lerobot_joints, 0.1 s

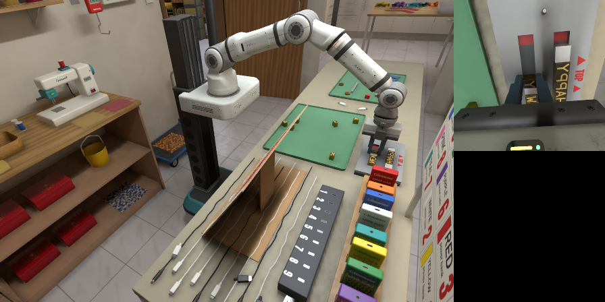R joints 5 64 62 0 54 -95, 757 -58 36, 0 0 -100, 100 1 0, 21. Torso joints 573. Base. Camera 737 -964 642, -47 65 -59, 84 53 -9
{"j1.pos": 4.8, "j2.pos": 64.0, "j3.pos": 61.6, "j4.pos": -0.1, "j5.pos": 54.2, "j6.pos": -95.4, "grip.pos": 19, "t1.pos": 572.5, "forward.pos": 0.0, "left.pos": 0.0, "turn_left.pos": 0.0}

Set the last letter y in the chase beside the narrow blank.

{"j1.pos": 4.8, "j2.pos": 64.1, "j3.pos": 61.5, "j4.pos": -0.1, "j5.pos": 54.3, "j6.pos": -95.5, "grip.pos": 31, "t1.pos": 572.5, "forward.pos": 0.1, "left.pos": 0.0, "turn_left.pos": 0.0}
